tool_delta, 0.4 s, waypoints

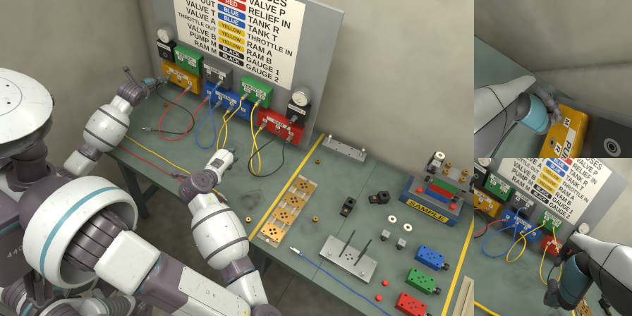R -18 1119 780, 24 90 36, 51 -43 74, 19, tips 24 31 133, 25 86 136, 9 54 93. L -321 1163 1297, 70 15 70, 50 -80 -33, 0, tips 23 -56 150, 36 -69 155, 8 -59 150. Base. Camera 2067, 1 80 59, 100 -2 0

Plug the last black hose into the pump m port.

R500501502500500500501t500500499i499500500m500500500 L499500511502500512500t502478489i494520491m499507496 B500500500
